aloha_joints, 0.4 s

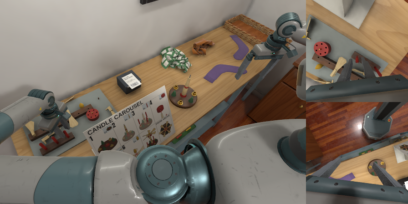R joints 94 61 -82 121 -83 99 -120, 502 -327 325, 0 0 -100, 0 100 0, 128. L joints 88 84 -114 103 -96 65 -92, 440 592 88, 0 0 -100, -93 37 0, 36. Torso joints 814. Base. Camera -1 299 885, 57 -17 -80, -18 -98 9
[1.541, 1.473, -1.991, 1.793, -1.679, 1.134, -1.611, 0.28, 1.638, 1.068, -1.432, 2.104, -1.442, 1.724, -2.092, 1.00, 0.814, 0.000, 0.000, 0.000]

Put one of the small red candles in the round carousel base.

[1.547, 1.463, -2.019, 1.784, -1.681, 1.111, -1.609, 0.07, 1.637, 1.068, -1.432, 2.105, -1.443, 1.724, -2.092, 1.00, 0.815, 0.000, 0.000, 0.000]
